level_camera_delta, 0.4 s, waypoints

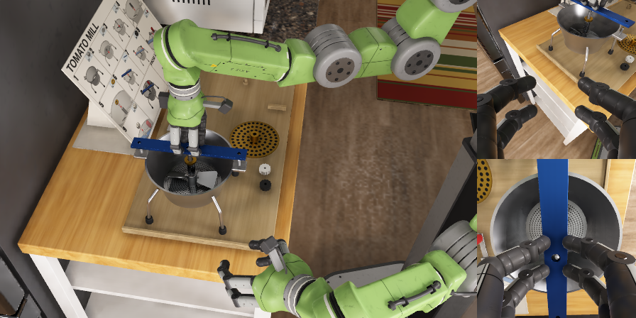R -99 806 735, 0 100 -1, -16 -1 -99, 12, tips 19 -14 145, 18 14 146, -18 14 146, -18 -16 146. L 12 781 438, -51 58 64, 78 0 62, 44, tips 18 30 146, 18 -30 146, -18 -30 146, -18 30 146. Base. Camera 1003, 0 76 65, 100 0 0

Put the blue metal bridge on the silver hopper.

R501501498500500500488t500522488i500466481m500467480r500535479 L500500500500500499501t500501500i500500500m500500500r500500500 B500500500
